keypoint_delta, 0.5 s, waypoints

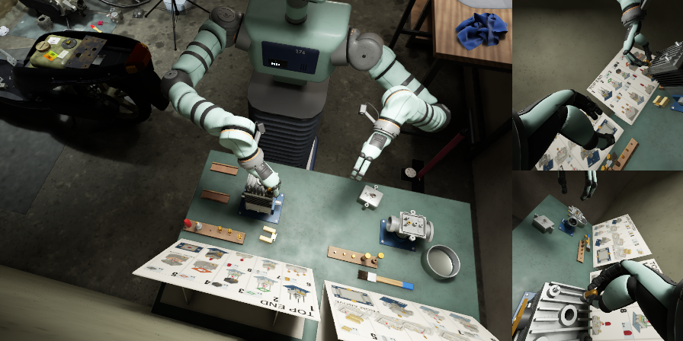R 26 763 342, -1 100 0, 70 1 -71, 5, tips 12 31 104, 21 48 105, 5 50 105. L 263 727 373, -22 90 -37, 46 43 78, 37, tips 12 -14 105, 17 -64 105, 4 -64 106. Base. Camera 969, -1 89 46, 100 1 0

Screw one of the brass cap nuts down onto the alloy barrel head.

R502500500523500500476500497t502510496i499494498m500493497 L502501499497497497501501504t500500500i500500500m500500500 B500500500
